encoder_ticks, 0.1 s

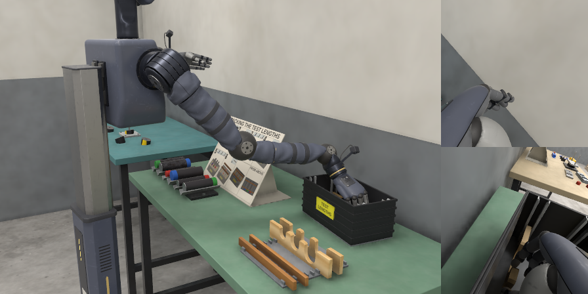R joints 37 15 11 44 -34 -67 104, 617 -532 52, 32 -9 -94, -26 -97 0, 19, tips 15 23 124, 15 71 126, 7 43 68, -10 42 59, -22 40 54. L joints 20 35 13 132 38 -72 92, 548 286 510, 68 -69 -24, -72 -70 -1, 96, tips 15 12 123, 21 -106 124, 4 -106 125, -13 -107 122, -28 -104 102. Torso joints 878. Base. Camera -541 -1343 637, 56 79 -26, 81 -58 -1
2472,2218,2168,2546,1658,1283,3231,19,15,23,124,15,71,126,7,43,68,-10,42,59,-22,40,54,2277,2443,2193,3550,2476,1234,3097,96,15,12,123,21,-106,124,4,-106,125,-13,-107,122,-28,-104,102,878,0,0,2048

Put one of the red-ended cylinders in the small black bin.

2467,2217,2170,2564,1660,1272,3222,19,15,23,124,15,71,126,6,43,72,-10,41,63,-21,40,56,2277,2443,2193,3551,2477,1234,3097,96,15,12,123,21,-106,124,4,-106,125,-13,-107,122,-28,-104,102,878,0,0,2048
